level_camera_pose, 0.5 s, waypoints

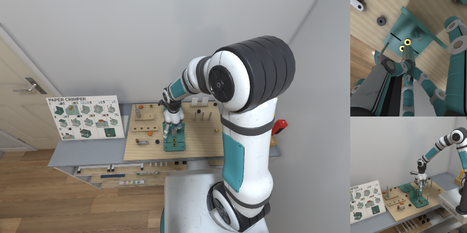R -4 695 446, 2 100 0, 97 -2 -23, 4, tips 0 -9 146, 89 -29 145, 6 8 147, -7 8 146, -89 -29 145. Base. Camera 905, 0 81 59, 100 0 0
R499674361502600500597498477004t500500500i500500500m500500500r500500500l500500500 B500500500

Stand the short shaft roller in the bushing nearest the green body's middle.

R499686361502600501597499477005t500521485m487484486r512484487
